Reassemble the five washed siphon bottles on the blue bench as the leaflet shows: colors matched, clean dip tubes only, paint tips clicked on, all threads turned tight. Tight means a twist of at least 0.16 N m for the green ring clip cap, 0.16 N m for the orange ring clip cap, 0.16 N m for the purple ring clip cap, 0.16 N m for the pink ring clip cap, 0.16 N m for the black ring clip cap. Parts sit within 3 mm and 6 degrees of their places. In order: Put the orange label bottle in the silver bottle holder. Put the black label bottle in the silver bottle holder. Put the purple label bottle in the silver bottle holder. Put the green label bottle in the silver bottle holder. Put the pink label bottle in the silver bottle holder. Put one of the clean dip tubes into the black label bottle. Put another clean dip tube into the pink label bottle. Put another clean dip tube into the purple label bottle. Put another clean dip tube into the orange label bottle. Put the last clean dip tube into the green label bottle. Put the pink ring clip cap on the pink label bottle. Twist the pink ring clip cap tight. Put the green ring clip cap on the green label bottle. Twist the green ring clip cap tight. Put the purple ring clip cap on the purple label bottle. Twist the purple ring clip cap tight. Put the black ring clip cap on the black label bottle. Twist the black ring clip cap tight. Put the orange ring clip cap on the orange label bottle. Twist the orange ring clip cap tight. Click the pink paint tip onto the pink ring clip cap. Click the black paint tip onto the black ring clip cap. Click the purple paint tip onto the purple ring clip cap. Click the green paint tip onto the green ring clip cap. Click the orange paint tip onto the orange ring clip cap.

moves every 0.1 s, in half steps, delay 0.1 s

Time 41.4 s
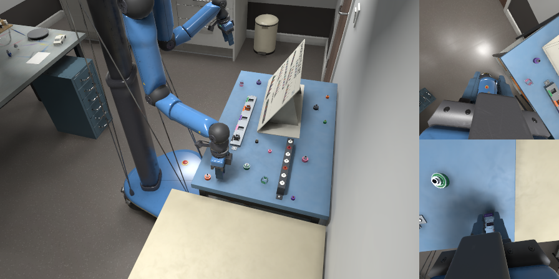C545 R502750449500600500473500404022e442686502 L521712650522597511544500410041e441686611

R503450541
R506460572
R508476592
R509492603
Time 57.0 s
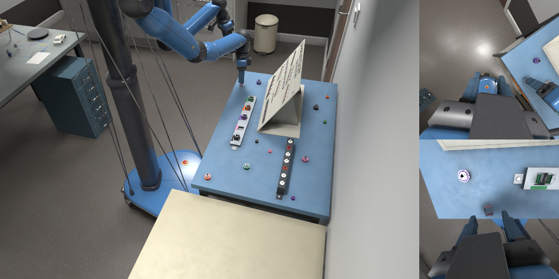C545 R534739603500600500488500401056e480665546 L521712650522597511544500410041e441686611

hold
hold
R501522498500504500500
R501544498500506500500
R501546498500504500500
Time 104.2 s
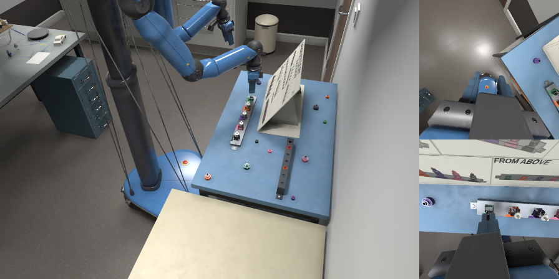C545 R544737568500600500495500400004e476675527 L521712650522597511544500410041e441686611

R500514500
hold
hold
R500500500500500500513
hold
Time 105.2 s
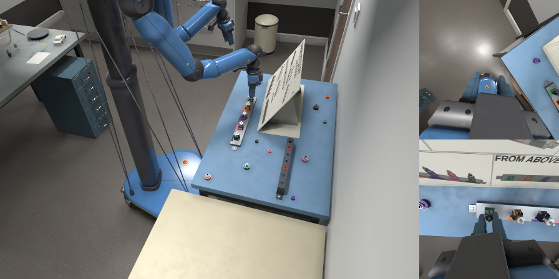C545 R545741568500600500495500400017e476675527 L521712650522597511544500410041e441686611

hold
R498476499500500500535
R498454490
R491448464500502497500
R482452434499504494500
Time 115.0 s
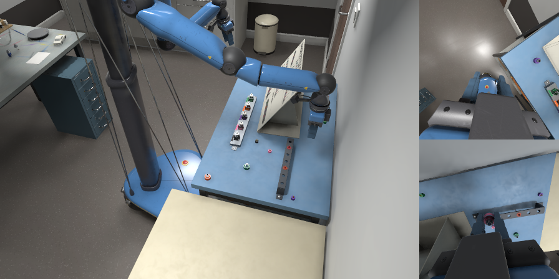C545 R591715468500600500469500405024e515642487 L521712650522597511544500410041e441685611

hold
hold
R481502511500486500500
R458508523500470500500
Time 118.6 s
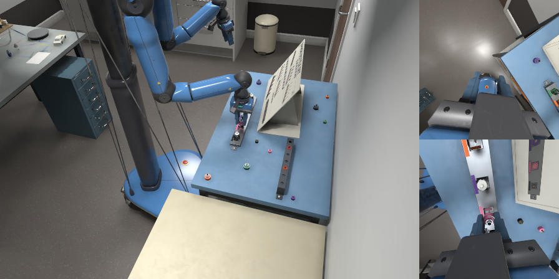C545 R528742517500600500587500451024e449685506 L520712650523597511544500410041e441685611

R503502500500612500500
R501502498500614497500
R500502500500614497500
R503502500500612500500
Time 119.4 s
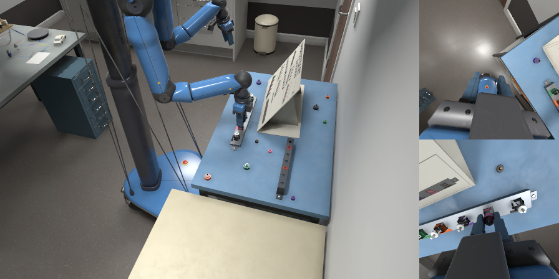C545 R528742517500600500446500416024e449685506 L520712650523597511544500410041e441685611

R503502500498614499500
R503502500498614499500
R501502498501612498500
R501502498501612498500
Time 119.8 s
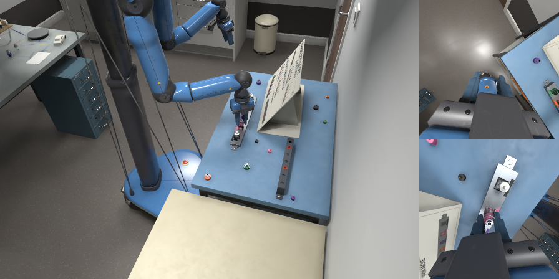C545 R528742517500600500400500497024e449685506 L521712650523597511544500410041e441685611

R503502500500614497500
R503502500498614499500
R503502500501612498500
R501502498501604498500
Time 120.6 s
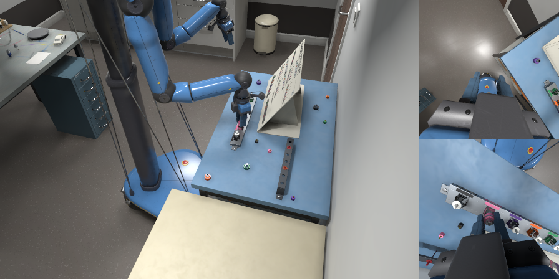C545 R528742517500600500467500594024e448685506 L521712650523597511544500410041e441685611

R501502498500500500510
R503502500500498500509
hold
hold
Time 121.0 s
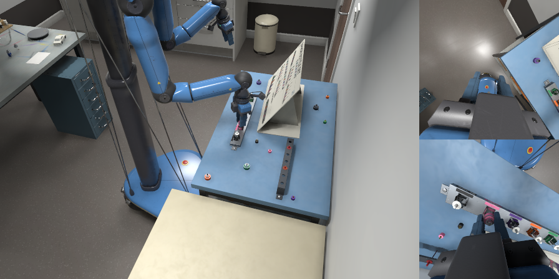C545 R528742517500600500467500594024e449685506 L521712650523597511544500410041e441685611

hold
hold
R500500500498492499500
R497500500500454500500
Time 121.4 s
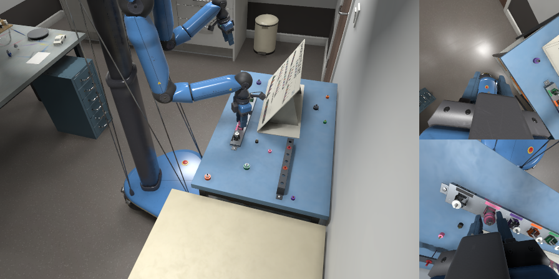C545 R528743517500600500466500594033e449685506 L521712650522597511544500410041e441686611

R497498500500412500500
R500498500500394500500
R500500500500392500500
R500500500500392500500
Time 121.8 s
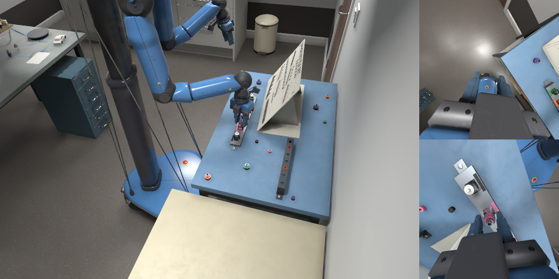C545 R528742517500600500416500554033e449685506 L521712650523597511544500410041e441686611

R500500500500390500500
R500500500500390500500
R500500500500392500500
R500500500500392500500
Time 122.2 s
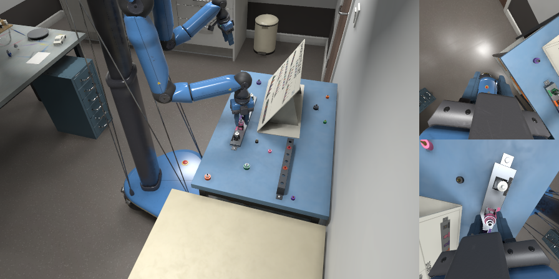C545 R528742517500600500407500463033e448685506 L521712650522597511544500410041e441685611

R500500500500390500500
R500500500500390500500
R500498500499392502500
R498498499499392502500
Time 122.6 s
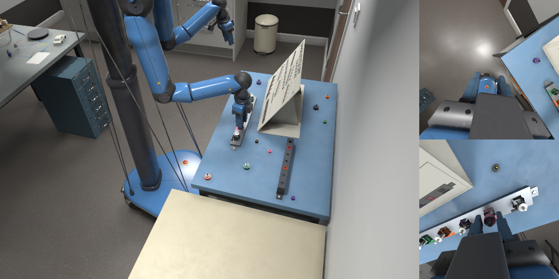C545 R528743517500600500456500410033e448685506 L521712650522597511544500410041e441685611

R500500500500390500500
R500500500500390500500
R500500500500390500500
R500500500500392500500
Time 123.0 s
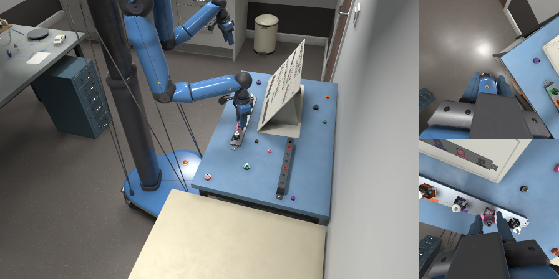C545 R528742517500600500538500407033e449685506 L521712650522597511544500410041e441685611

R500500500500392500500
R500498500500390500500
R500498500500390500500
R500500500498392499500
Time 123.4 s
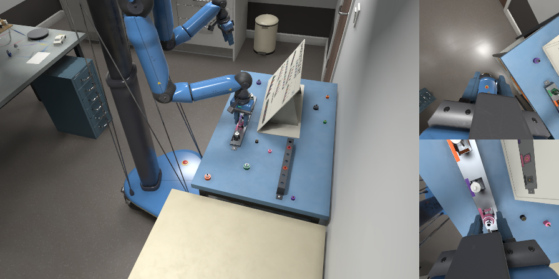C545 R528742517500600500594500466033e449685506 L521712650522597511544500410041e441685611

R500500500498392499500
R498500499500390500500
R500500500500390500500
R500500500500390500500
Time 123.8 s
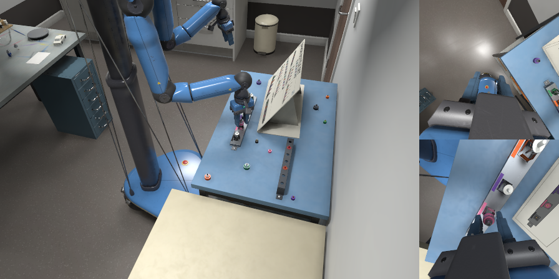C545 R528743517500600500583500556033e448685506 L521712650522597511544500410041e441685611

R500500500500390500500
R500498500500392500500
R500498500500400500467
R500500500500438500500
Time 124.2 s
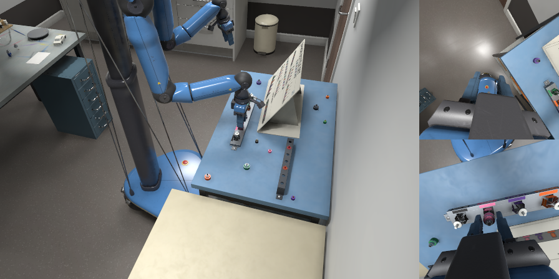C545 R528742517500600500525500597033e449685506 L521712650522597511544500410041e441685611

R500500500500478500500
hold
hold
hold
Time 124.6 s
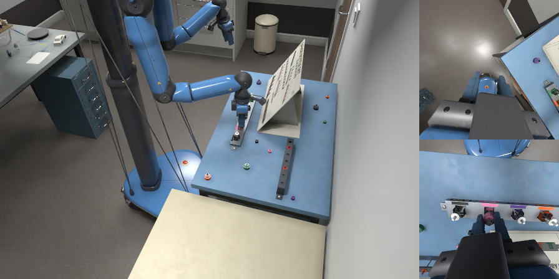C545 R528742517500600500506500600024e449685506 L521712650522597511544500410041e441686611

R500500500500508500500
R500500500500548500500
R500500500500588500500
R500500500500606500500
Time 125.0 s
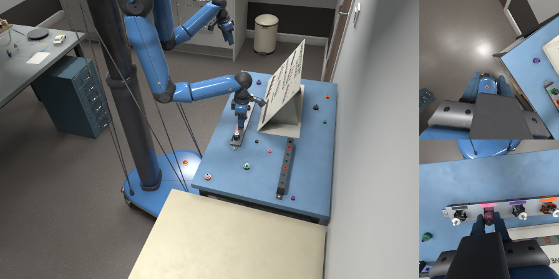C545 R528743517500600500531500595024e449685506 L521712650522597511544500410041e441685611

R499500502500608500500
R499500502500608500500
R500500503501610498500
R500500503501610498500
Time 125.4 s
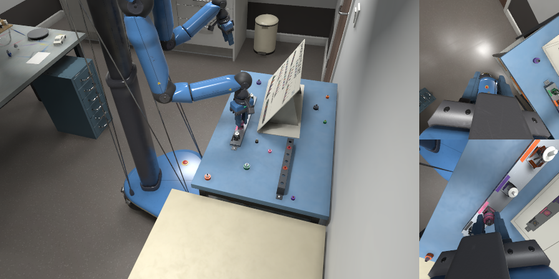C545 R528743517500600500591500541024e449685506 L521712650522597511544500410041e441685611

R502500501501608498500
R502500501501608498500
R502500501500610500500
R503500503501610498500
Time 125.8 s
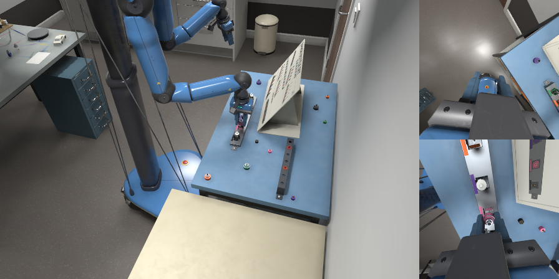C545 R527743517500600499592500460024e448685506 L521712650523597511544500410041e441685611

R503500503501610498500
R503500500501610498500
R503500500501608498500
R503500500501608498500
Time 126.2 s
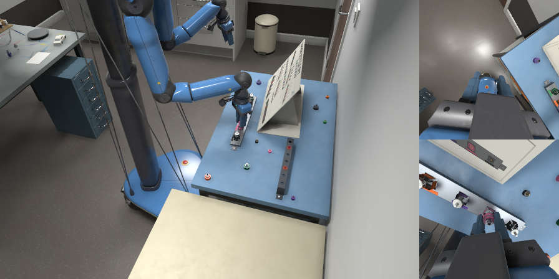C545 R527743517500600500531500405024e449685506 L520712650523597511544500410041e441685611

R503500500501610498500
R503500500498610499500
R503500500498610499500
R503500500501610498500
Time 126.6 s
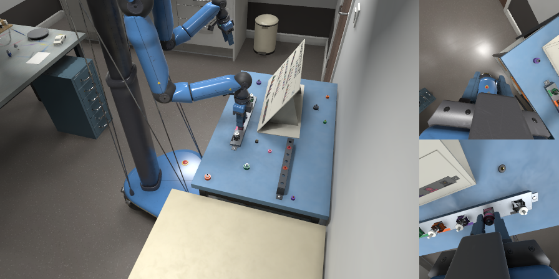C545 R527743517500600500441499419024e449685506 L521712650523597511544500410041e441685611

R503500500501608498500
R501500498500610497500
R501500498498610499500
R503500500500610500500
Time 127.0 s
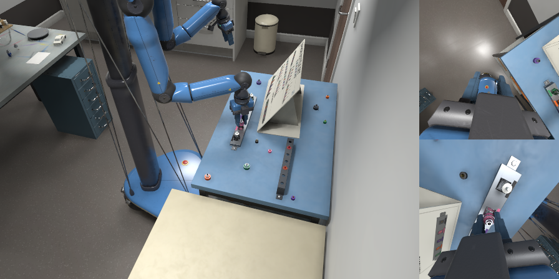C545 R528743517500600500400500490024e448685506 L521712650523597511544500410041e441686611

R503500500500610500500
R501500498500608497500
R501500498500608497500
R501500498498610499500
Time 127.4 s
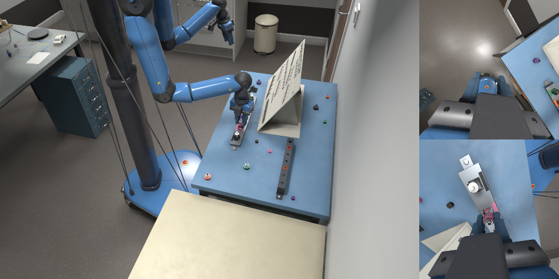C545 R528743517500600500419500559024e449685506 L521712650522597511544500410041e441686611

R501500498500602500500
R501500498500562500500
R501498498498522499500
R500498500498504499500
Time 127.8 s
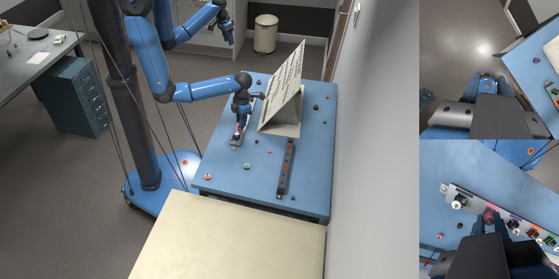C545 R528743517500600500467500594024e449685506 L521712650522597511544500410041e441686611

R500500500
R500500500500500500510
R500500500500500500509
hold
hold
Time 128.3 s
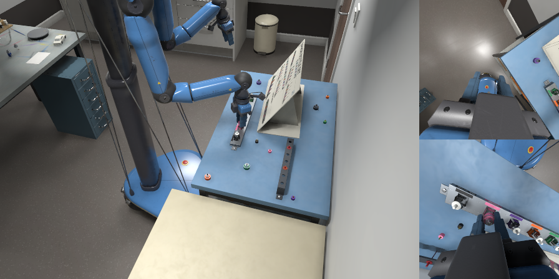C545 R528743517500600500467500594024e449685506 L521712650522597511544500410041e441685611

hold
hold
R500500500500492500500
R500500500500452500500
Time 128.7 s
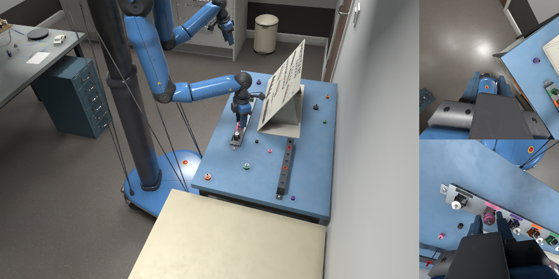C545 R528743517500600500466500594033e449685506 L521712650522597511544500410041e441685611

R500498500500412500500
R500498500500394500500
R500500500500392500500
R500500500500392500500
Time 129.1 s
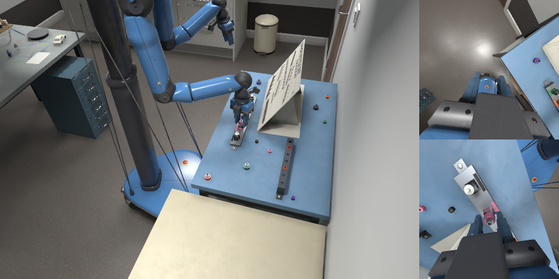C545 R528743517500600500415500553033e449685506 L521712650522597511544500410041e441685611

R498500499500390500500
R498500499500390500500
R500500500500390500500
R500500500500392500500
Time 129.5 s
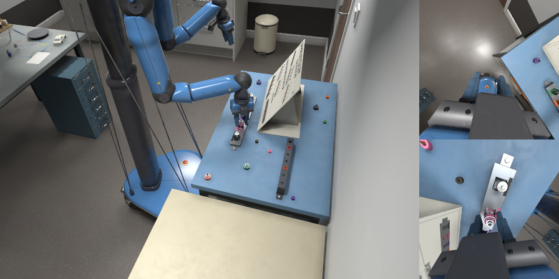C545 R528743517501600500404500473033e448685506 L521712650522597511544500410041e441685611

R500500500500392500500
R500498500499390502500
R500498500499390502500
R500500500500392500500
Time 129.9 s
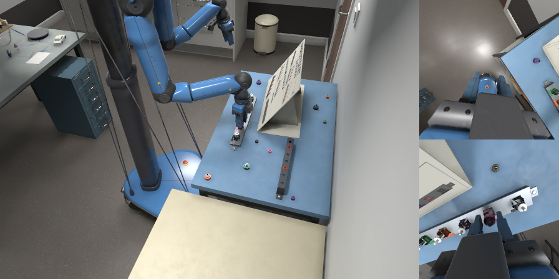C545 R528743517500600500466500406033e449685506 L521712650522597511544500410041e441685611

R500500500500392500500
R500500500500390500500
R500500500500390500500
R500500500500392500500
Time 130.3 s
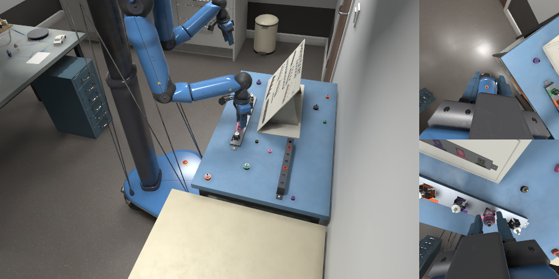C545 R528743517500600500538500407033e449685506 L521712650522597511544500410041e441685611

R500498500500392500500
R500498500500390500500
R500500500498390499500
R500500500498390499500
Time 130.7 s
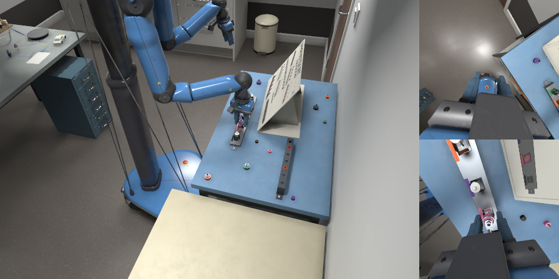C545 R528743517500600500597500476033e449685506 L521712650522597511544500410041e441685611

R499500502500392500500
R500500500500392500500
R498500499500390500500
R498498499500390500500
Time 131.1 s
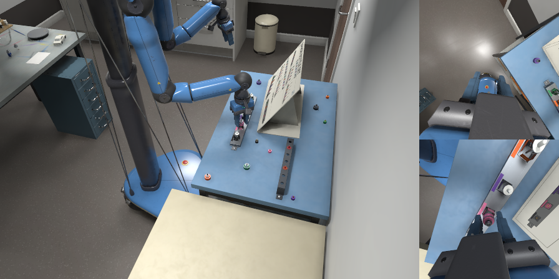C545 R528743517500600500588500547033e448685506 L521712650522597511544500410041e441685611

R500498500500392500500
R500500500498392499500
R500500500498398499467
R500500500500436500500
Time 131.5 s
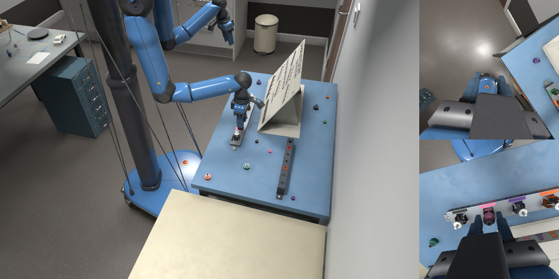C545 R528743517501600500525500597033e448685506 L521712650522597511544500410041e441685611

hold
hold
R500500500500500500500
hold
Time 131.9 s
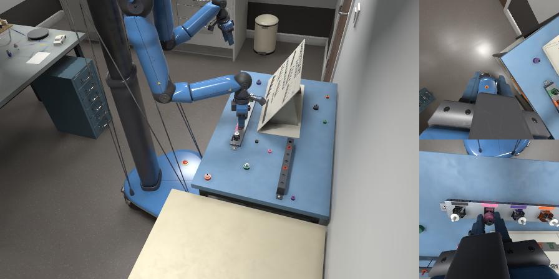C545 R528743517501600500506500600024e448685506 L521712650522597511544500410041e441685611

R499500502500508500500
R500500500500546500500
R500500500500588500500
R500500500500606500500
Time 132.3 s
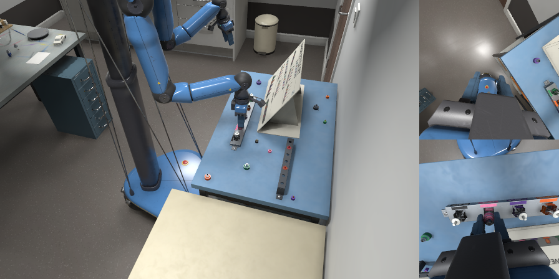C545 R528743517500600500540500591023e448685506 L521712650522597511544500410041e441685611

R500500500500608500500
R499500502500610500500
R500500503501610498500
R502500501501608498500
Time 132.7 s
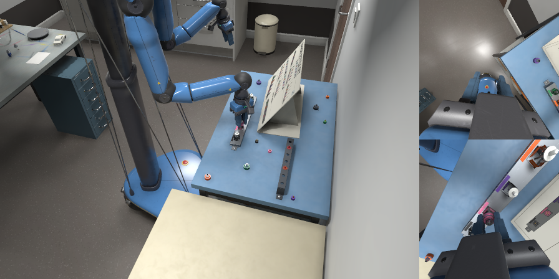C545 R528743517500600499591500541023e448685506 L521712650522597511544500410041e441685611

R502500501503610500500
R502500501503610500500
R503500503501608498500
R503500503500608500500
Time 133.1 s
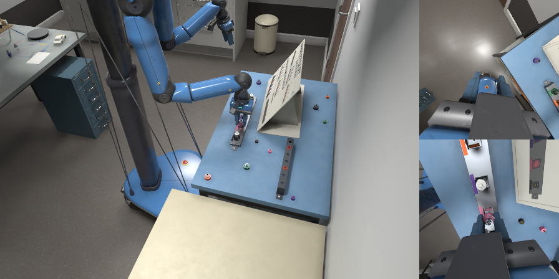C545 R527743517500600500591500460023e448685506 L521712650523597511544500410041e441686611

R503500503501610498500
R502500501501610498500
R503500500501610498500
R503500500501610498500
